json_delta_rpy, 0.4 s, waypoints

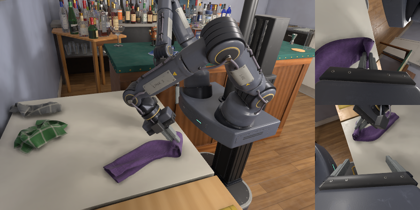R 334 -9 888, 25 62 -75, 93 -37 0, 110. L 371 181 829, -55 36 -75, -63 41 66, 7. Base. Camera 685 681 1301, -37 -79 -49, -91 40 4

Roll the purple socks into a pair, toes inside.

{"right": {"position": {"x": -0.1, "y": 0.0, "z": 0.0}}, "left": {"position": {"x": 10.2, "y": -5.4, "z": -17.2}, "rotation": {"roll": 5.4, "pitch": 7.6, "yaw": 0.6}, "grip": 0.06}}
